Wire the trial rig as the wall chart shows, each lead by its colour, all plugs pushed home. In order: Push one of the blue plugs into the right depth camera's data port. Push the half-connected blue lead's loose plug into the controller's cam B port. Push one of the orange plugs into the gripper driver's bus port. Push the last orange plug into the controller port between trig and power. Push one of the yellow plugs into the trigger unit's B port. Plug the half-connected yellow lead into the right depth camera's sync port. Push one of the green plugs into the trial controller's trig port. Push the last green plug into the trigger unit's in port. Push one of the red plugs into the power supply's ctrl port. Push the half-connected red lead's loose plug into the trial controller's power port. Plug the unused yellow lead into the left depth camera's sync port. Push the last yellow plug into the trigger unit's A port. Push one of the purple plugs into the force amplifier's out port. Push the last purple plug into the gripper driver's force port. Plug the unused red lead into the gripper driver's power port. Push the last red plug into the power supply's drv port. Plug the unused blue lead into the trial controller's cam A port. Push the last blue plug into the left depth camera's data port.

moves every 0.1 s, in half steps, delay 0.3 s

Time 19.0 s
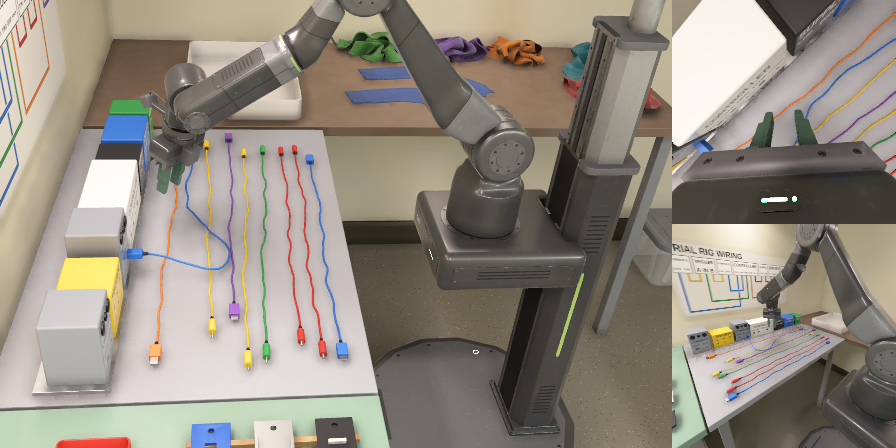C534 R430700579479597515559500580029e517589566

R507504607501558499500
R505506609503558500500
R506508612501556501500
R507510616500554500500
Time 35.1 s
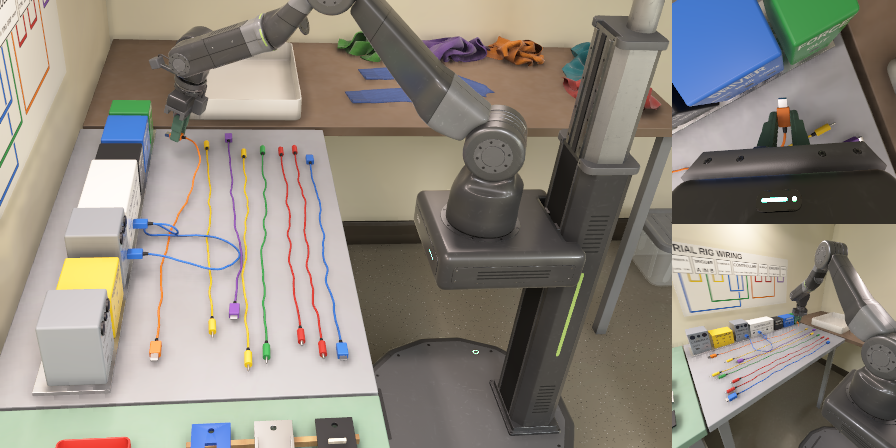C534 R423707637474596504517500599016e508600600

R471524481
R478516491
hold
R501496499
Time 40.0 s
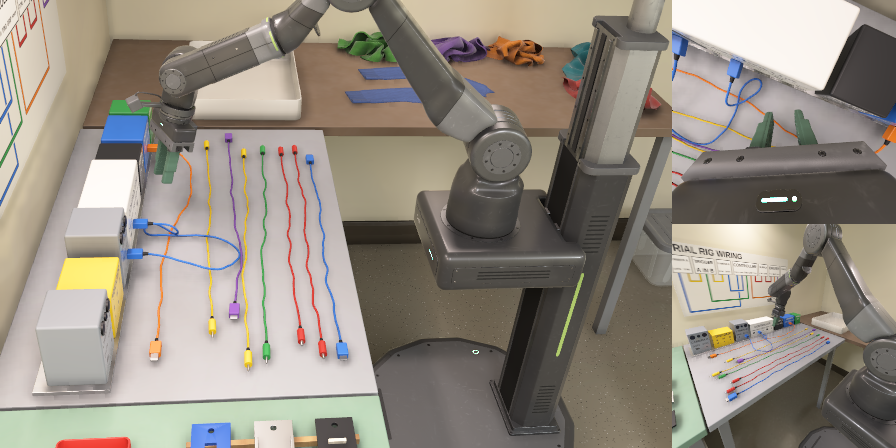C534 R427700576479597484439500579029e515590574

R522500382499458499500
R522500382500458500500
R522502382499458501500
R521502383497458500500
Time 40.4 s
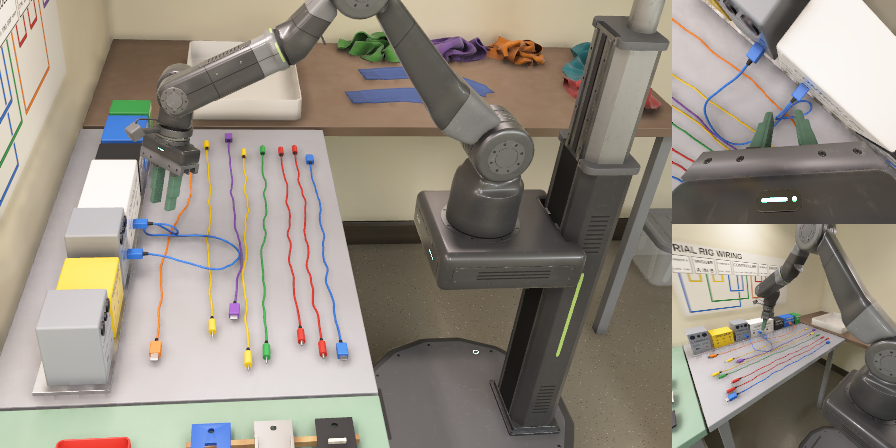C534 R431700550486597479417500556029e516590563

R521504386499460499500
R520504385500462500500
R520506385500462500500
R520508385500464500500
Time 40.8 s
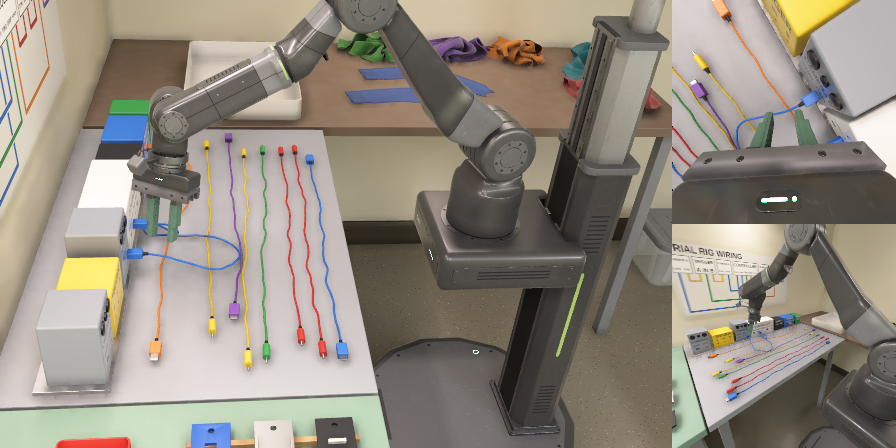C534 R436701525493597475404500528029e517593551

R517512385499468501500
R514516388499472501500
R513520395499476499500
R509524410499484499500
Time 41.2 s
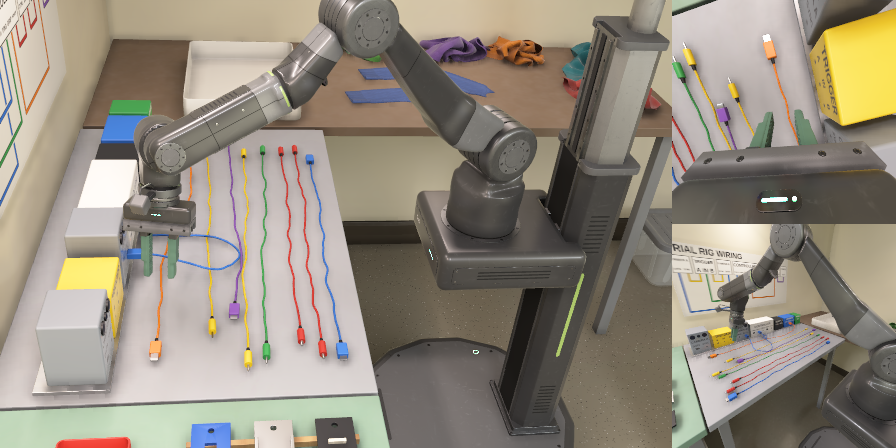C534 R439703500499597475400500501029e517599538

R507526430
R503516462499498501500
hold
hold
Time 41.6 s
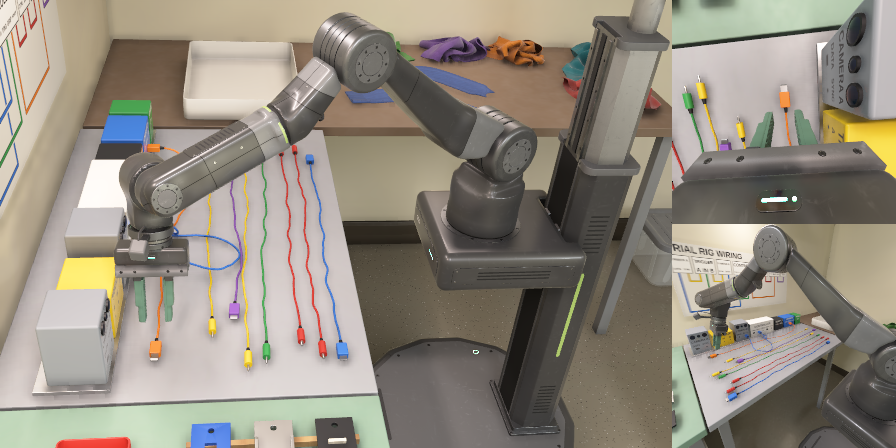C534 R441709480503597475401501489029e516608527

hold
hold
hold
R502498504
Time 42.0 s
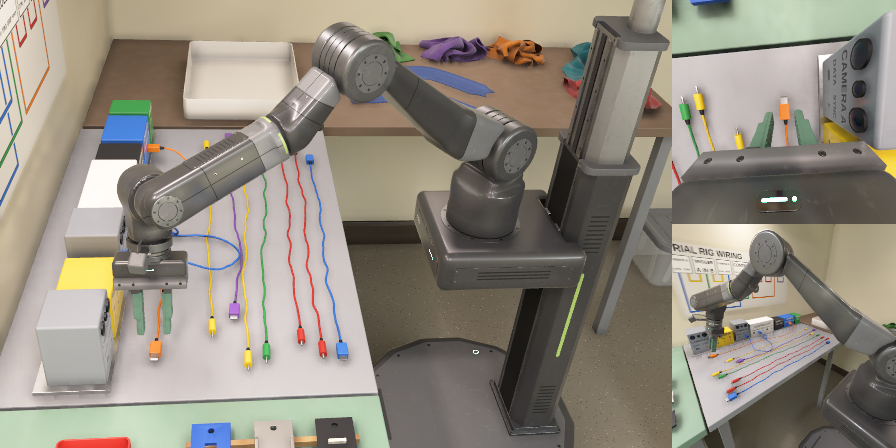C534 R441709478503597474401500489029e515609526

hold
R502498504
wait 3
R500514500
R500528500
R500536500
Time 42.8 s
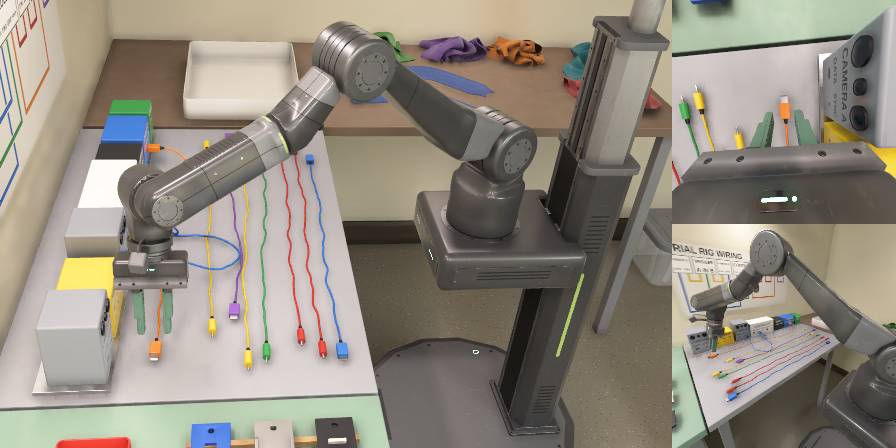C534 R441710479503597474401500489029e515609527

R501532501
R501528501
R501520501500500500470
R501508501
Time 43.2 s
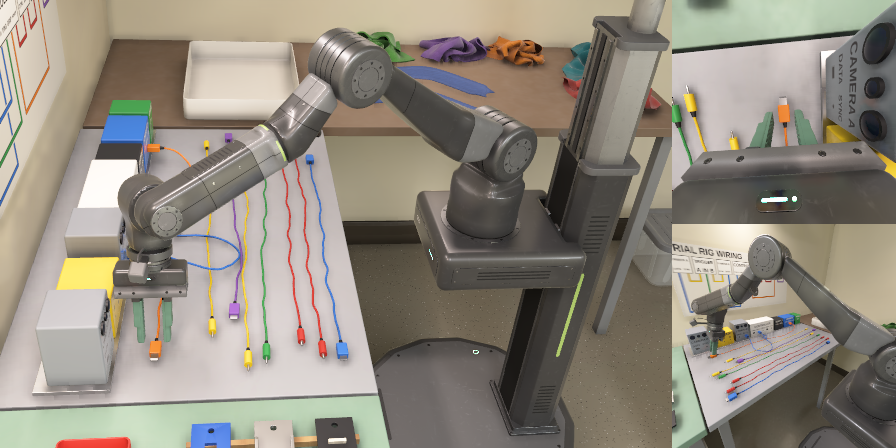C534 R441716478503597474401500489029e514613525

hold
hold
hold
hold
